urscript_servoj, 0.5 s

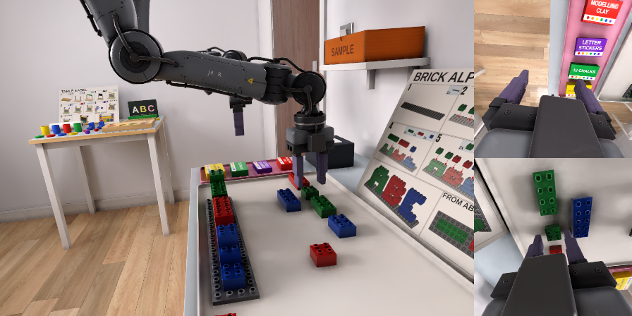R joints 11 -7 -9 70 28 -80 62, 476 -173 809, 0 0 -100, -99 -17 0, 44. L joints -15 6 -21 110 3 -94 19, 320 140 881, 0 0 -100, 0 -100 0, 94. Torso joints 586. Base. Camera 323 -821 1062, -2 96 -28, 100 0 -7
servoj([0.1867, -0.1144, -0.1538, 1.2165, 0.4919, -1.3994, 1.0868]) # right
rq_move(135) # right
servoj([-0.2593, 0.1064, -0.3664, 1.9235, 0.0522, -1.6436, 0.3289]) # left
rq_move(0) # left
set_torso([0.586])
set_base([0.000, 0.000, 0.0000])

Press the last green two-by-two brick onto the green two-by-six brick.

servoj([0.2076, -0.1388, -0.1033, 1.1160, 0.4565, -1.3131, 1.0875]) # right
set_base([0.000, 0.000, -0.0001])
